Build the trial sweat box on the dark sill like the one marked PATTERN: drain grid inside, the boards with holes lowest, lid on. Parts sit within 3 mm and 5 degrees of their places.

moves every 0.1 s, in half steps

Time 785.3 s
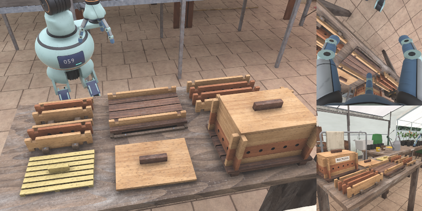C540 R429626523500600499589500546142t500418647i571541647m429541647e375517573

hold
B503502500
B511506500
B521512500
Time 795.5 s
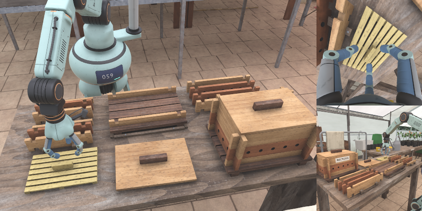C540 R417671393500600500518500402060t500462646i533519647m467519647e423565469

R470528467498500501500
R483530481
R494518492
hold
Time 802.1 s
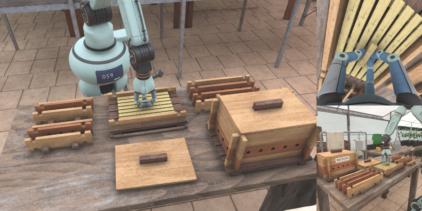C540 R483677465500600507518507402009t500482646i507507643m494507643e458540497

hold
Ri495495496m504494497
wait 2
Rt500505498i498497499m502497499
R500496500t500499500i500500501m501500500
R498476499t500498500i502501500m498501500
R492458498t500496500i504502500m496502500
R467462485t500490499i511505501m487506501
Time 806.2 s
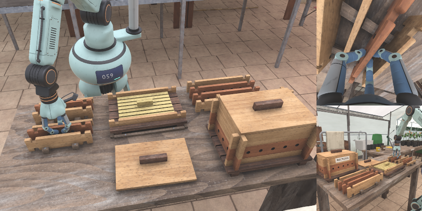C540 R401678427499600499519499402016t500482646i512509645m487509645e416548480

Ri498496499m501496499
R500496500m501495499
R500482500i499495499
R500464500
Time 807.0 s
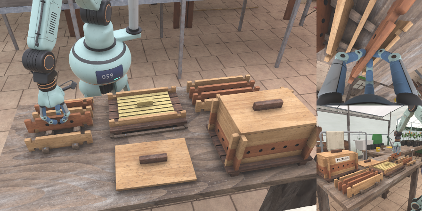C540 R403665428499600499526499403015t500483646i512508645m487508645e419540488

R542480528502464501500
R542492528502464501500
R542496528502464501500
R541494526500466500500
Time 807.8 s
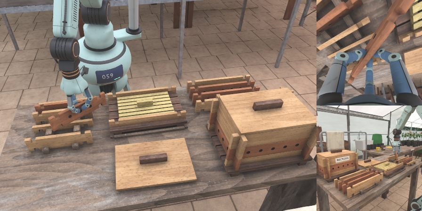C540 R421661440498600500572501431015t500482646i512508645m487508645e428532497

R539494525502464501500
R539496525502464501500
R539496525500466500500t500508496i501494499m499495499
R538496527500466500500
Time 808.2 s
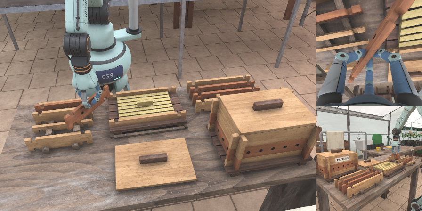C540 R429660445497600500587502450015t500482646i512508645m487508645e432530501

R539494525502464501500
R539494525502464501500
R539494525502464501500
R540494528500464500500
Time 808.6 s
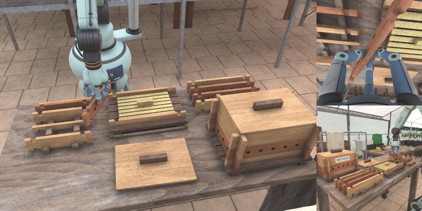C540 R439659452497600500598503479015t500482646i512508645m487508645e435528505

R540496528500464500500
R541496526502466501500
R539496525502468501500
R535498524500470500500
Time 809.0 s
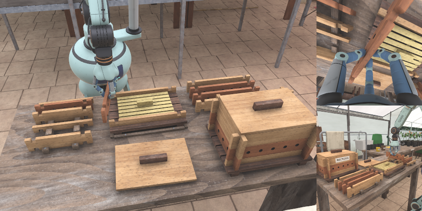C540 R448658458496600499600504506015t500482646i512508645m487508645e438526509

R528510518500476500500
R519522514502486501500
R510518507502492501500
hold
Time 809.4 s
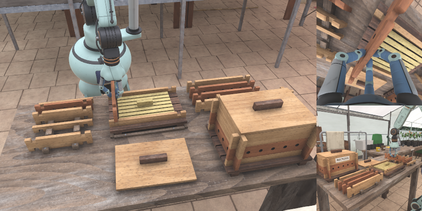C540 R452661461495600499598505519015t500482646i512508645m487508645e441527509

hold
hold
hold
hold
hold
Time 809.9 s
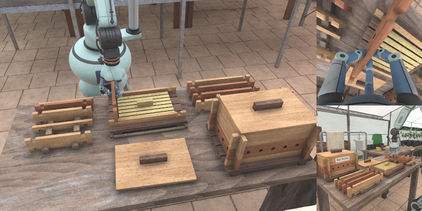C540 R452661461496600499598504519015t500482646i512508645m487508645e441527508

R498508499498502499500
R498518499
R498526499
R500532500
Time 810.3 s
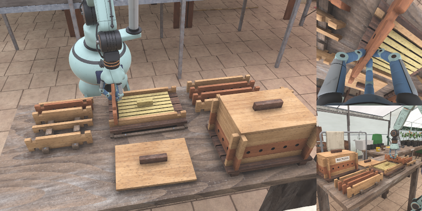C540 R452666461496600499598504518015t500482646i512508645m487508645e441528506

R500532500
R500528500
R500522500
R500516500
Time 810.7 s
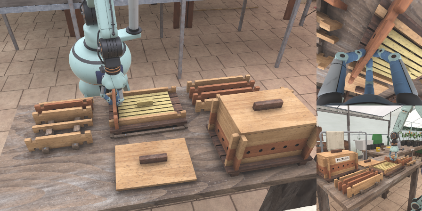C540 R452672461496600499598504518015t500482646i512507645m487508645e443532501

R500508500
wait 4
Rt500504498i500498500m499498500
R500494500t500501500i499500500m501500500
R500472500t500498500i502501500m498501500
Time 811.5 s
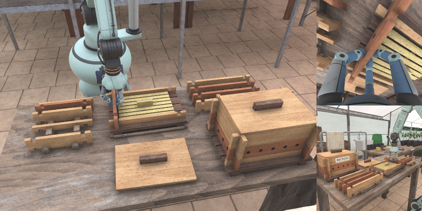C540 R452672461496600498598504518016t500481647i512508645m487508645e443532501

R498450501501502498500t500496500i504502500m496502500
R487438501501510498500t500490499i512506500m489505500
R475440501500518500500t500482500i519510501m482510501
R460464501500528500500t500485500
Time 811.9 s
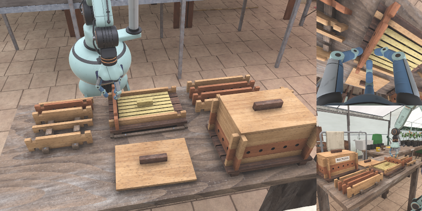C540 R449659461497600498599504511038t500471646i522513645m478513645e439526510

R451492503500534500500m490506501
R452506501500536500500
R452508501500538500500m498501501
R451508503500538500500
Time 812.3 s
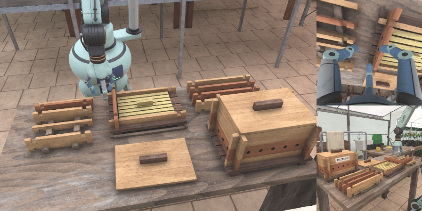C540 R438659461497600499599503483059t500462646i532519646m468519646e435525511

R453508504498538499500
R453508504498538499500
R454508502500538500500
R454508502500536500500
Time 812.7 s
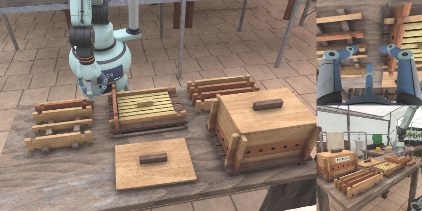C540 R428661462498600499590502456060t500462646i532519646m467519647e431525509

R454508502500536500500
R454508502500538500500
R454508502498538499500
R454508502498536499500
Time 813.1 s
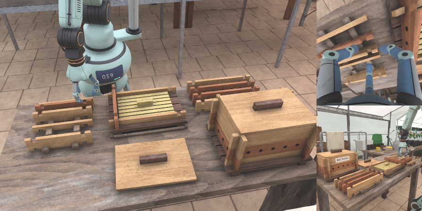C540 R418663462499600499574500432060t500462646i532519646m467519647e427526508

R453508504500538500500
R453508504500538500500
R454508502500536500500
R452508501500538500500
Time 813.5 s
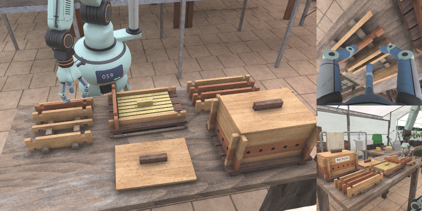C540 R409664463499600499554500416060t500462646i532519646m467519647e422527505

R449508503500538500500
R451508503498536499500
R456510502498532499500
R468520502500524500500
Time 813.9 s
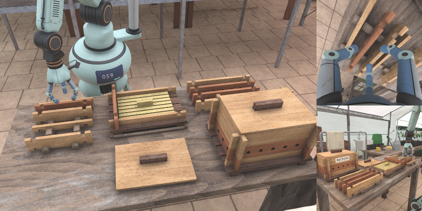C540 R398666464500600499529499404060t500462646i532519646m467519647e417529503

R477528502500516500500
R487520501500508500500
hold
hold
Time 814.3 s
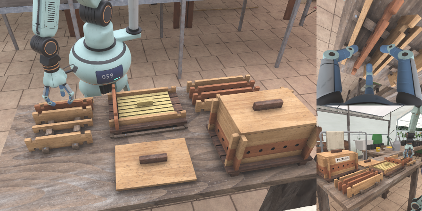C540 R393670464500600499519499402060t500462646i532519646m467519647e414531500

hold
hold
R502522501499500502500t500506500i496497501m505496500
R504540501t500512500i490494501m511493500
